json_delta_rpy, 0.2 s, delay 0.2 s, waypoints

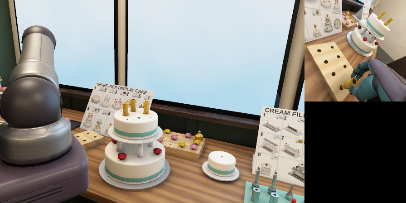R 214 536 926, 0 0 -100, 58 -82 0, 18, tips 15 31 124, 24 64 125, 6 63 125, -10 40 63, -21 39 57. Base. Camera -14 -501 1343, 59 76 -28, 80 -60 4

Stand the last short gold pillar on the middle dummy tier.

{"arm": {"position": {"x": 14.8, "y": -24.1, "z": 58.0}, "rotation": {"roll": -0.1, "pitch": 0.0, "yaw": -0.1}, "grip": 0.03, "thumb": {"thumb_x": 0.5, "thumb_y": 7.9, "thumb_z": -1.9}, "index": {"index_x": -0.8, "index_y": -4.2, "index_z": -1.3}, "middle": {"middle_x": 0.0, "middle_y": -5.6, "middle_z": -1.6}, "ring": {"ring_x": 0.0, "ring_y": 0.0, "ring_z": -2.2}, "little": {"little_x": 0.5, "little_y": 1.0, "little_z": -2.2}}, "base": {"forward": -0.4, "left": 0.2, "turn_left": 0.0}}
